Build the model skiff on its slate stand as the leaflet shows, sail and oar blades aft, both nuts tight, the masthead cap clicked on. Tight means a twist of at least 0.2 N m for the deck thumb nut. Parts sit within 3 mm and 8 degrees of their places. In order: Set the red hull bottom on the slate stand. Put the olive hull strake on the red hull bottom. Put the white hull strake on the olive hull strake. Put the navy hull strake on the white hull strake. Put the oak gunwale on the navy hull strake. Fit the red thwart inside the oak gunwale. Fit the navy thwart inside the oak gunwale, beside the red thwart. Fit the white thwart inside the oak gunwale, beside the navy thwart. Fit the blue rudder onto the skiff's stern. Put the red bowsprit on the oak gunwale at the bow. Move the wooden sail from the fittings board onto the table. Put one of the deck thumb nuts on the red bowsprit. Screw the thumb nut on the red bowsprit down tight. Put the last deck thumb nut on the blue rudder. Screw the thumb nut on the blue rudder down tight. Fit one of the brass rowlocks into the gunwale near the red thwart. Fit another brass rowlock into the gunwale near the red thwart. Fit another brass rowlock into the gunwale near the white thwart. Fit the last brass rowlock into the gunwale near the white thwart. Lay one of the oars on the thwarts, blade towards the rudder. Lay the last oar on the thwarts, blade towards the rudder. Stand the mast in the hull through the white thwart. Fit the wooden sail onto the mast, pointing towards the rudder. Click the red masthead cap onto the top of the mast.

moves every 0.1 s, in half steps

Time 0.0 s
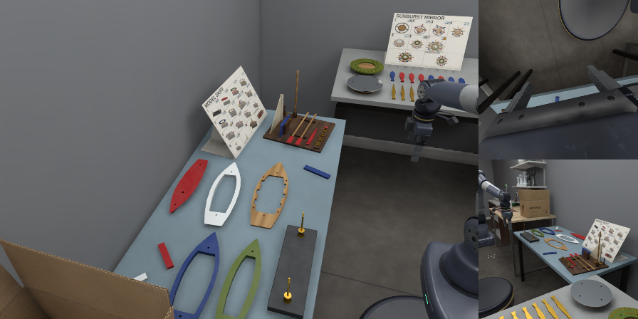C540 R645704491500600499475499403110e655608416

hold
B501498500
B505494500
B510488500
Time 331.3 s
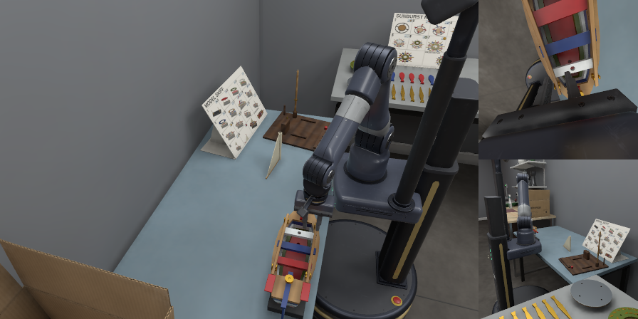C540 R548724429501600500404500528028e590613476

R510478630
R510478630
R509480627
R509480627501498498500
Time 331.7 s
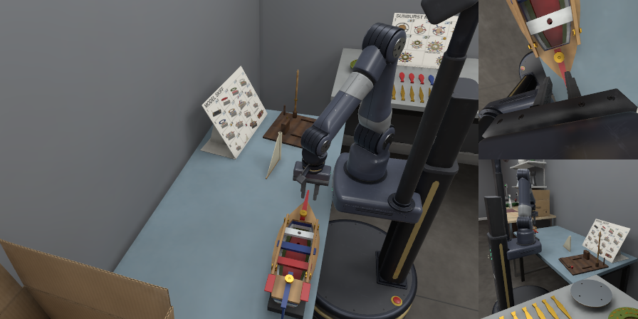C540 R550719456500600500404500527028e600606494

R509480627
R508478628
R510478630
R510478630502498501500
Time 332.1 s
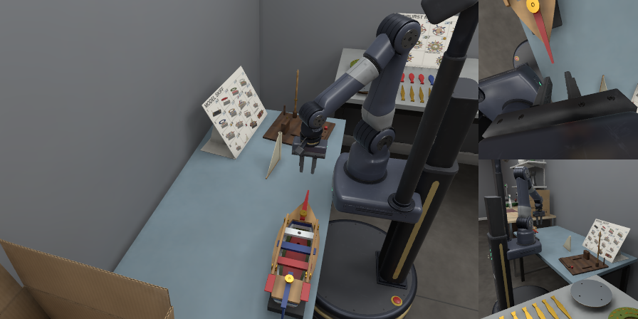C540 R553715484501600499404501527028e613604506

R510480630
R510480630
R508478631503498500500
R507478630
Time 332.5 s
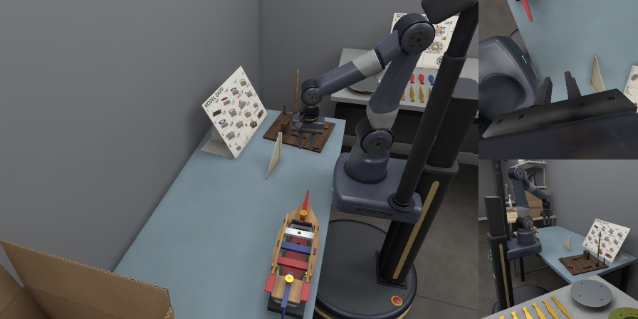C540 R555710511500600499403501525028e624605506

R508480628
R508478631
R508478631503498500500
R507480633
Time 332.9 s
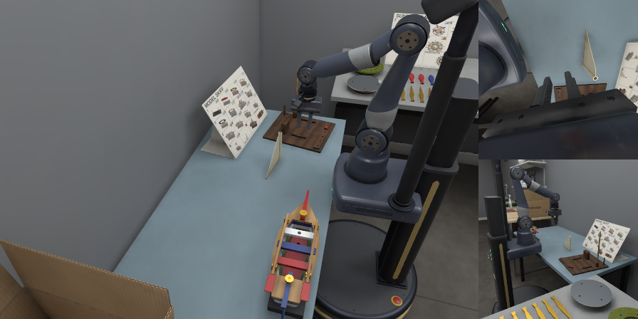C540 R556706539500600499403500525028e621604503

R508480628
R508478631
R508478631501498498500
R508480631
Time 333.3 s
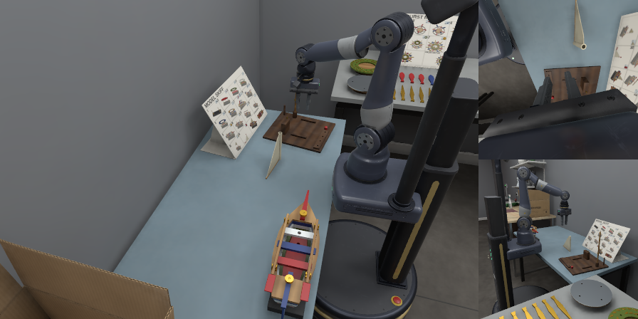C540 R558701566500600498403500524028e611604510

R508480631503498500500
R508480631
R508480631
R508480631501498498500
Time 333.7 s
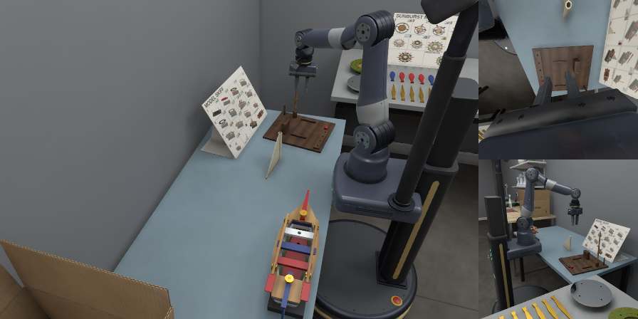C540 R560697594499600499403500523028e602607525

R510480630
R508480628
R508480628
R510480630503498500500
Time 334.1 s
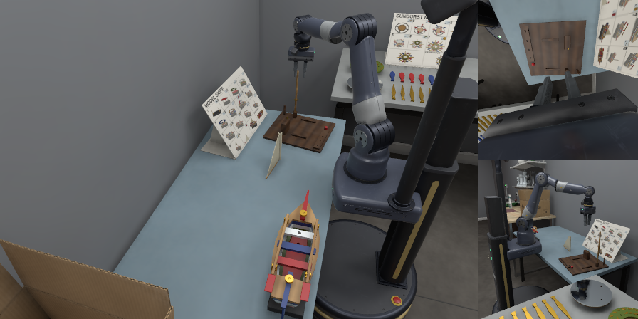C540 R562693622500600499403500522028e596615545

R511484623
R509490616
R505502586
R504514559
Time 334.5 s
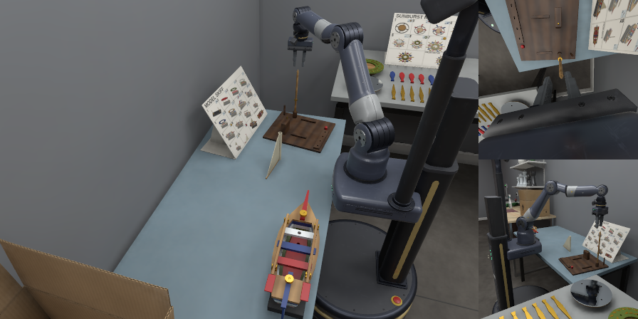C540 R564692644500600499402500521028e593628564

R502514528
R501510508
R500504500
hold
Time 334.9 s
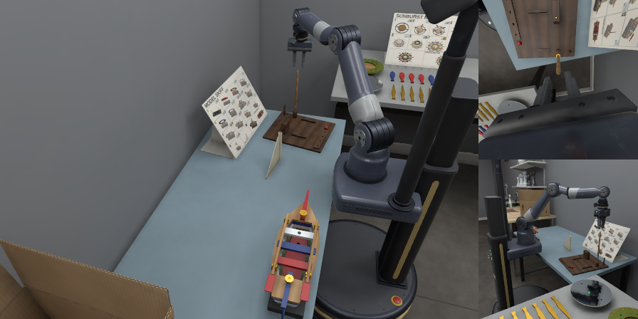C540 R564694647500600499402500522028e593631567

hold
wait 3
R500498494
hold
hold
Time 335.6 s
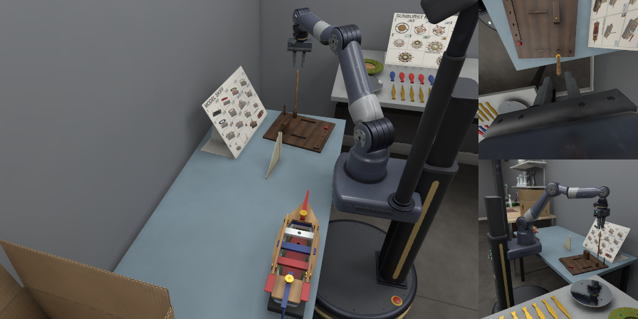C540 R564694646500600500402500522028e593631567

hold
R500516500
R500532500498498499500
R500544497
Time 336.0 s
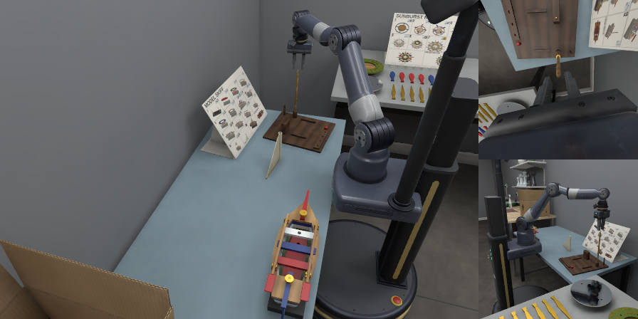C540 R564697647500600499402500521028e592632568

R500546497
R501546498
R501546498
R501542498
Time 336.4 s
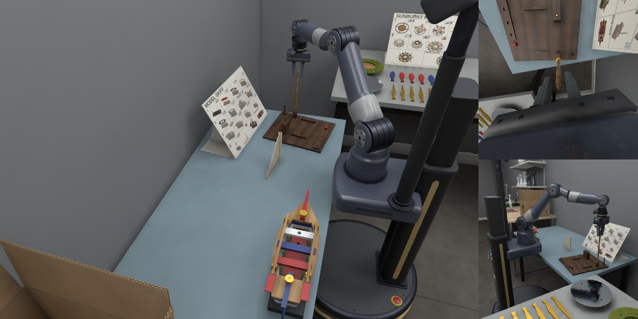C540 R564708646501600499402501521028e592633569

R501534498
R501518498
hold
hold
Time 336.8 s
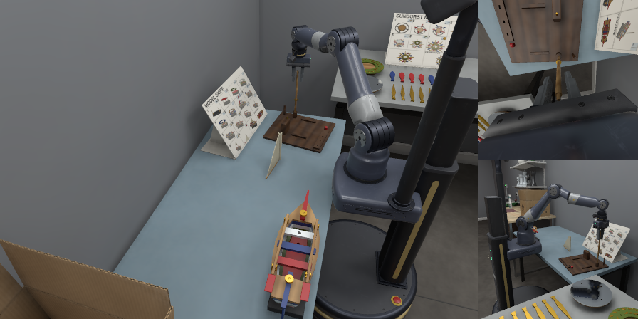C540 R564713646500600499402501521028e592634570

R500498497502500501472
hold
hold
hold
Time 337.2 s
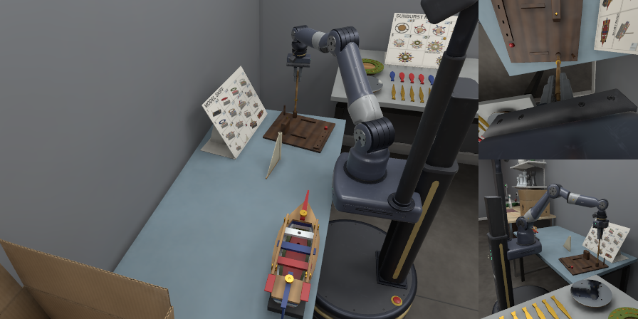C540 R564713646500600499402500521010e592633569

hold
hold
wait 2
R501476498
R501452496
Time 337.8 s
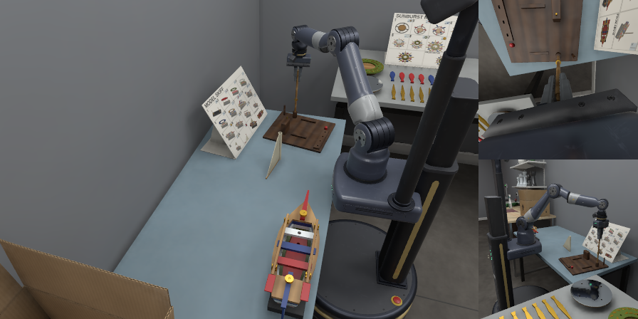C540 R564711646500600499402500521009e592633569

R500430479
R495424454
R490436417497500500500
R487464389
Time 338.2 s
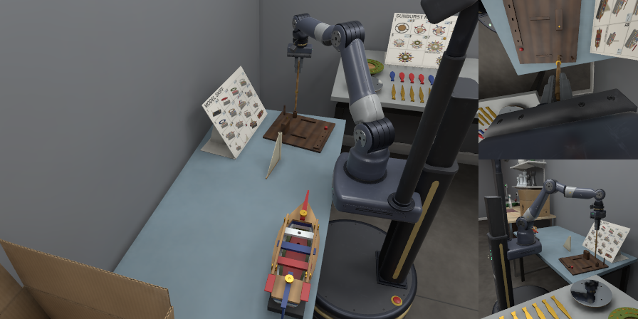C540 R563697637500600499402500521009e593624559

R488478373498500499500
R487480368
R487482370
R488484373
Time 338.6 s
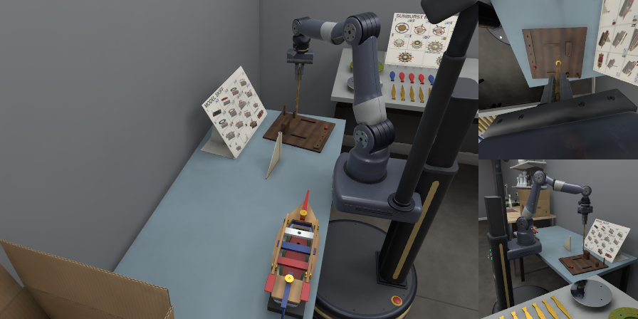C540 R560692609500600499402501521009e598611537

R486484372
R486484369
R486484369
R486484372
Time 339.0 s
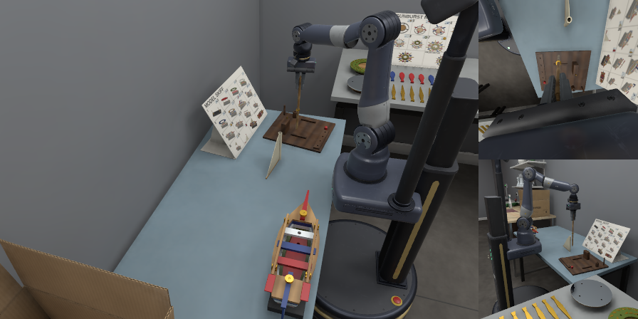C540 R557689581501600500402501521009e606605517

R485484373
R485484373
R486484372
R485484373
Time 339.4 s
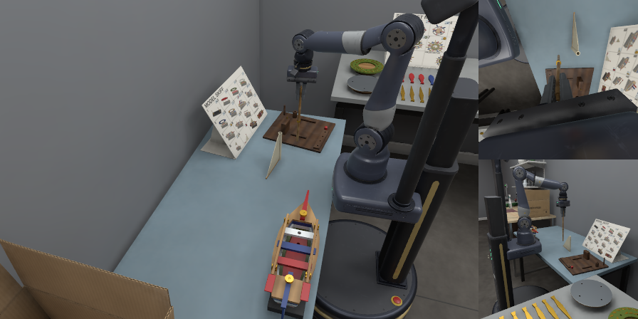C540 R554686553501600500402501521009e618604503

R485482373
R485484373
R485484373
R485484373
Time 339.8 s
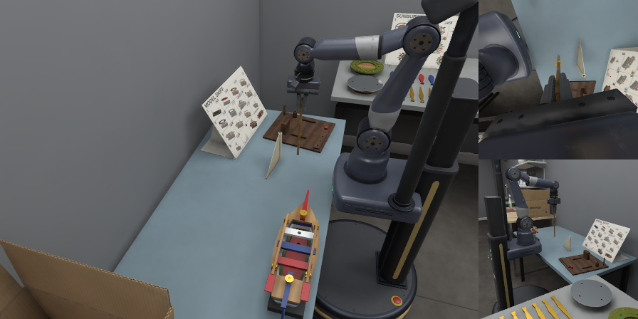C540 R551682525501600500402501521009e629605501

R483482369
R483482372
R483482372
R483484372496498499500
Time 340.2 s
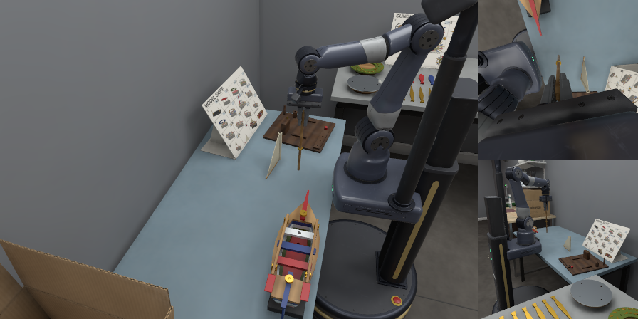C540 R548679498501600500402501521009e630605508

R483484369
R483484369
R483482369
R483482369
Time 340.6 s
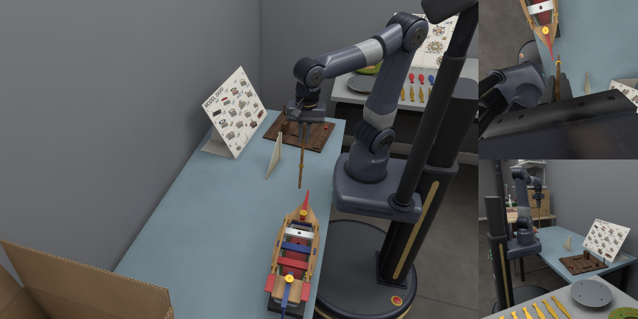C540 R545675469501600500402501520009e618604508

R485484371
R485486371
R485496376
R486508388
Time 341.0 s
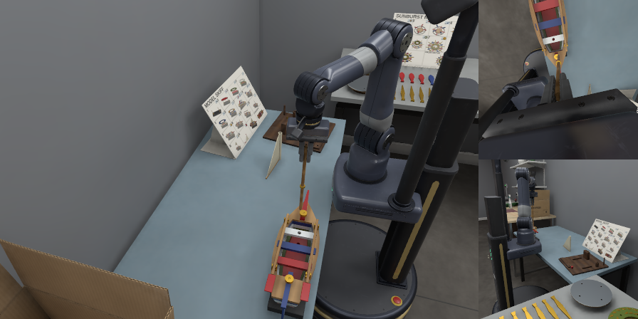C540 R542673442501600500402501520009e605605498

R490528420
R494540455
R496532480
R497518495
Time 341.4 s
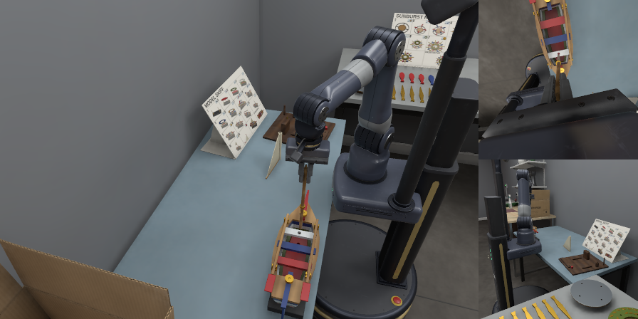C540 R540680430501600499402501520009e598607490

hold
hold
hold
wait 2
R502500504
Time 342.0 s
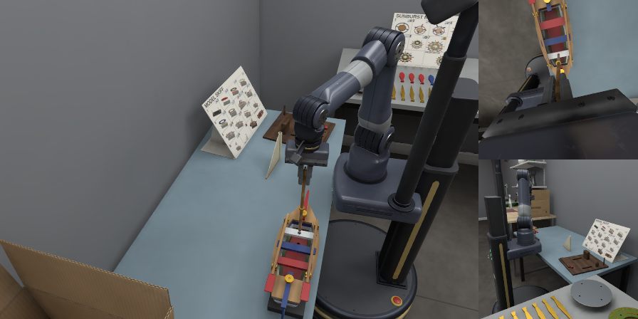C540 R540681430501600499402501520009e598607490

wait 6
R500498503
hold
R500500503
R500504503
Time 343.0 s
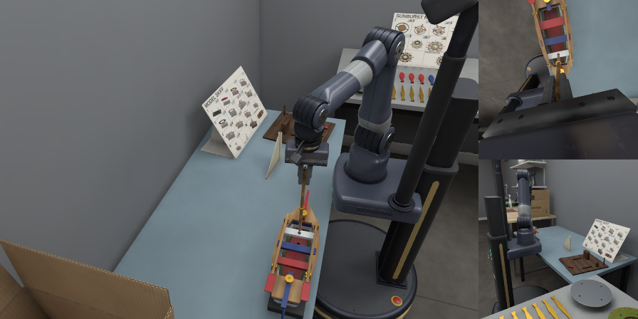C540 R540681430501600499402501520009e598607490

R500506503
R500504503497500500500
R502504504
R502506504
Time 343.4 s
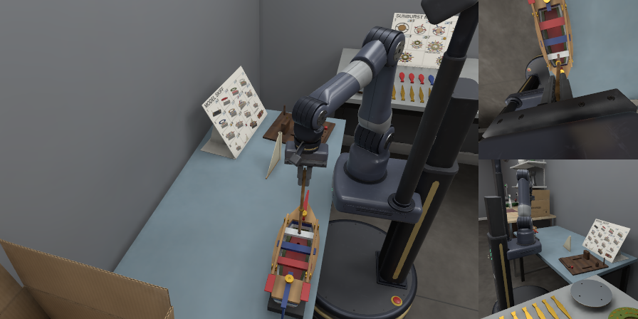C540 R540682430501600498402502520009e598607490

R502508501
R502512501
R502512501
hold
